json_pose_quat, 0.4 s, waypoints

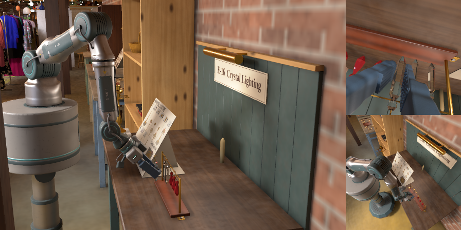R 349 -478 95, 66 -22 -72, 32 95 0, 15. Base. Camera -264 -1781 681, 45 86 -24, 89 -46 0
{"arm": {"position": [0.349, -0.478, 0.095], "rotation": [0.368, 0.151, 0.915, -0.060], "gripper": 0.015}, "base": [0.000, 0.000, 0.000]}

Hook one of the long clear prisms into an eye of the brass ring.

{"arm": {"position": [0.361, -0.328, 0.141], "rotation": [0.374, 0.012, 0.927, 0.002], "gripper": 0.009}}
